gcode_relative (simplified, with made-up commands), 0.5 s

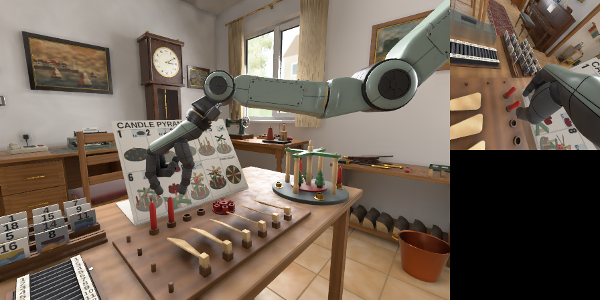R 392 677 108, 0 0 -100, 34 94 0, 19, tips 19 30 148, 20 83 150, 8 52 89, -13 48 79. Camera -105 724 273, 92 -35 -16, -35 -94 -1

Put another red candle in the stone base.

G91 G1 X-1.0 Y0.9 Z-13.2 A0.0 B0.0 C0.0 S13.0
M100 (thumb) 0.1 3.9 0.0
M100 (index) 0.1 -4.8 0.1
